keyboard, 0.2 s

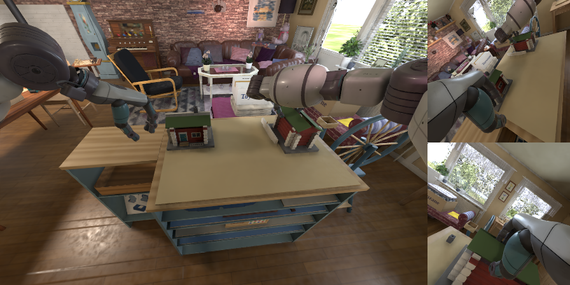R 396 395 678, 47 88 4, 88 -47 9, 54, tips 22 20 153, 30 94 154, 5 95 154. L -224 283 367, 0 100 0, -57 0 -82, 31, tips 21 -32 153, 30 -83 155, 6 -83 155. Base. Head -6 42. Camera 1415, 0 67 74, 100 0 0

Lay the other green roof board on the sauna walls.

R> d1 f4 x15
